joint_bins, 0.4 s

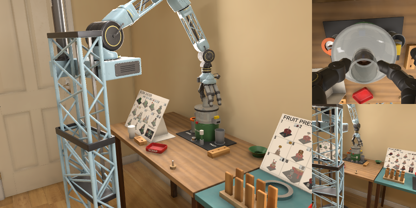R joints -5 56 -14 100 26 27 82, 723 -72 258, 0 -1 -100, -32 -95 0, 45, tips 0 -35 175, 30 95 176, 0 33 177, -30 95 176. Torso joints 845. Camera -668 -1169 707, 64 73 -25, 74 -67 -5

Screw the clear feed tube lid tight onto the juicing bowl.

124 129 122 128 142 130 153 51 128 128 128 128 128 128 128 128 128 128 128 128 128
